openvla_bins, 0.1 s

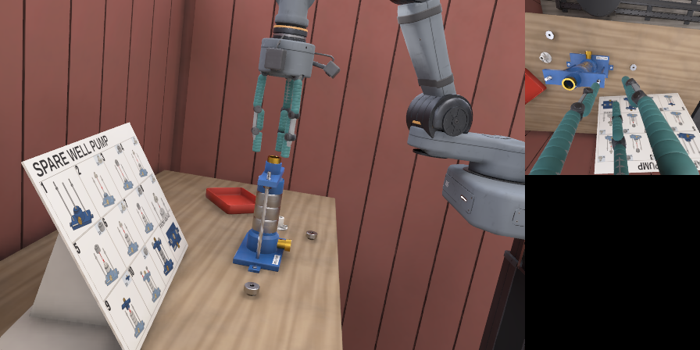R 23 -56 876, -13 97 22, 62 25 -74, 52. Base. Camera 410, 13 -96 -23

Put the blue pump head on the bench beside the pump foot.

129 125 146 127 132 129 104 128 128 128
